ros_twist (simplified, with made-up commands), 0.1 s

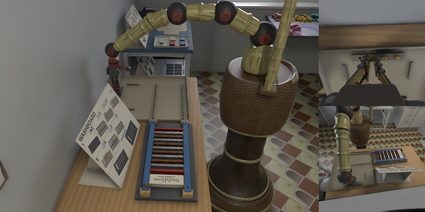R 815 122 54, 0 -1 -100, 24 -97 1, 11. Base. Camera 154 1376 950, 24 -77 -59, -96 -29 -1

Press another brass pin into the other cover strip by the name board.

twist: {linear: {x: -0.092, y: 0.051, z: 0.167}, angular: {x: 0.00, y: 0.00, z: 0.00}}
gripper: {position: 0.000}
cmd_vel: {linear: {x: 0.000, y: 0.000}, angular: {z: 0.00}}
